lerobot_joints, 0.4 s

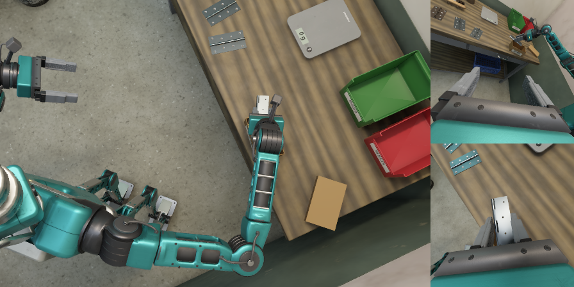R joints 30 74 -23 96 -100 65 -6, 514 -439 105, 54 16 -83, 29 -96 0, 37. L joints 42 29 -13 138 -102 91 28, 366 64 271, 35 -79 -50, -78 -54 32, 94. Torso joints 237. Camera 228 -395 1106, 14 6 -99, 36 -93 0
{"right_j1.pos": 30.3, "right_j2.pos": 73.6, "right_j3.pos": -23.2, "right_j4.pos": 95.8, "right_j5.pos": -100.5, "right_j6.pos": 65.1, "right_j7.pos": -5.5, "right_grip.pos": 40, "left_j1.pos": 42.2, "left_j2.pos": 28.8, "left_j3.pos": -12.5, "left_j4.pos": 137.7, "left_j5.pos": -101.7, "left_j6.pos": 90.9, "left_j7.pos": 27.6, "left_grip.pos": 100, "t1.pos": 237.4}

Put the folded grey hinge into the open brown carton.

{"right_j1.pos": 13.5, "right_j2.pos": 89.1, "right_j3.pos": -18.9, "right_j4.pos": 92.6, "right_j5.pos": -71.5, "right_j6.pos": 55.9, "right_j7.pos": -36.3, "right_grip.pos": 32, "left_j1.pos": 42.2, "left_j2.pos": 28.8, "left_j3.pos": -12.5, "left_j4.pos": 137.7, "left_j5.pos": -101.8, "left_j6.pos": 90.9, "left_j7.pos": 27.6, "left_grip.pos": 100, "t1.pos": 237.5}
